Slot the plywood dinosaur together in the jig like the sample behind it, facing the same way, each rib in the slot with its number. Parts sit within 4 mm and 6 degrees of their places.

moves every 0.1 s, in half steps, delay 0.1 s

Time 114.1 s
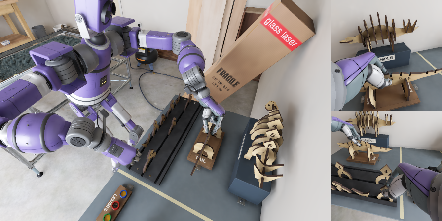C545 R464642339519586547581513443000t515536625i516558626m507543574r490540566e360590330 L538634357487590459407503536002t515466624i517444626m507455563r490457556e515590461

Rt500499499i500495500 L497466503t500508500i499489500m500502505r500501505
Rt500499499i501494499 L490442518508500497500t500506500m500501507r500501505
R500500500498498499500t501508498i501496498m500500499r500500499 L480430536518502494500r500501506
R492498503494498492500t501510498m500500497r500500497 L465446560526502491500e502442525
R486494507492500485500i500498499 L454474579532502490500m500500502r500501504e503446534
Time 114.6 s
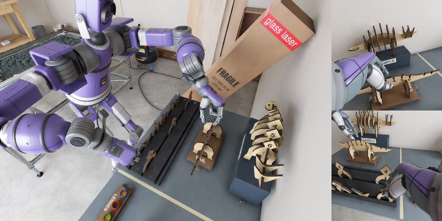C545 R463641339521587544582509444000t515539625i517556626m507543572r490540564e359590330 L533621366492595471407503537014t515473624i516432626m507457570r490459564e515581465

R489482507495500488500t500506498m500500497r500500497 L448492589536502489500m499500502
R497466503497500495500t500505499i500494498m500500497r500501498 L448498592538504490500
R503436500498502499500t500504499i501494498r500501498 L448502592539504488500m500500502
R507412501500506500500 L448504592539502488500m500500502e496464526
R519394503500516500500 L445502592539502488500e493460518
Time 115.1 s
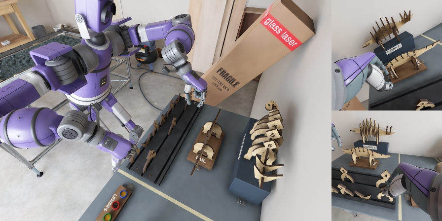C545 R463629339526587542581504442000t515538625i516556626m507544569r490541561e355590332 L522620388501600499408501540014t515474624i516432626m506457573r490460566e515571473

R534392503500526500500 L446502591538502490500
R548398502499534502500e561468478 L449504591538502490500
R556410503499538502500e575460477 L450508589538502490500
R560440504497540500500e581460479 L456518576535502490500e488464498
R557476504497538500500 L466532555526502494500e489478488
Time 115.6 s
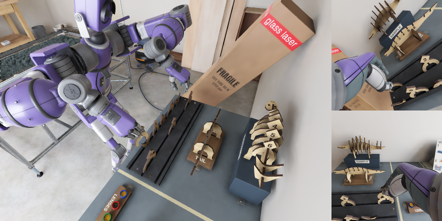C545 R475606340536587532561504421000t515538625i516556626m507543569r490541561e370582327 L509622411511595529409497542014t515474624i516432626m506457574r490460566e513563475

R557492504498538499500 L480530530517502496500e495490488
R557498504498540499500 L492526512
R559502505498540499500 L499516502
R559502505497540500500 L500508500
R557500504497540500500
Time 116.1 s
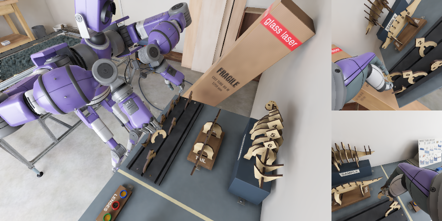C545 R492605340546588515527502404000t515538625i516556626m507543569r490541561e392575326 L507627416513592536409496542014t515474624i516432626m506457574r490460566e513563473

R557500504498540499500
R559500505498538499500
R559500505497540500500
R559500505497540500500
R559500505498540499500e590480543
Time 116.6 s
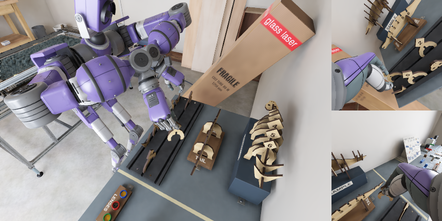C545 R505605341548588499496501400000t515538625i516556626m507543569r490541561e417571332 L507627416513593536409496542014t515474624i516432626m506457574r490460566e513563473

R560500504498540499500e592486549
R560500504497538500500e588492554
R559502505497538500500e586496560
R559506505497538500500e585492570
R559522505498538499500e581498574
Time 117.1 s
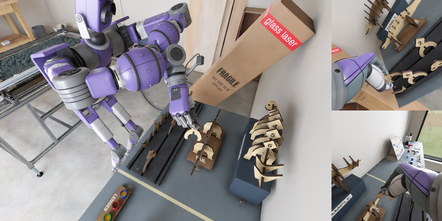C545 R522606341544588480459499409000t515538625i516556626m507543569r490541561e439568346 L507627415513593536409496542014t515474624i516432626m506457574r490460566e513563474

R556540505498538499500t502506498
R540558502498528499500
R523568501498518499500
R510554498498508499500
R503532500
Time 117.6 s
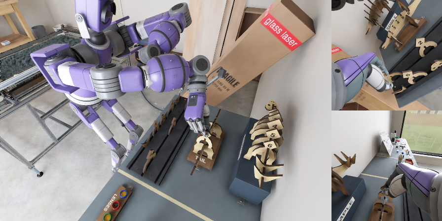C545 R529619341540587471443499418000t516539625i516556626m507543569r490541561e452575358 L507627415513593536409496542014t515474624i516432626m506457574r490460566e513563474

R500514500
Rt500505499
hold
hold
hold
